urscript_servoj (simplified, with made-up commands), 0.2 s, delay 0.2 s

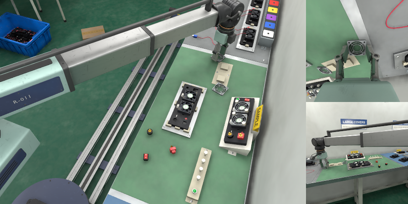R joints 35 87 260 261 -2 -90 78, 839 -563 17, -5 0 -100, 92 -40 -5, 49. Torso joints 601. Base. Camera -75 -612 796, 56 23 -79, 37 -93 0
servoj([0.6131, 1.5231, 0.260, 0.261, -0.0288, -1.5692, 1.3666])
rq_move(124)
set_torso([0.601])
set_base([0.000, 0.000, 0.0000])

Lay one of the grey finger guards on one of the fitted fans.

servoj([0.6217, 1.5540, 0.251, 0.251, -0.0308, -1.5948, 1.4273])
rq_move(135)
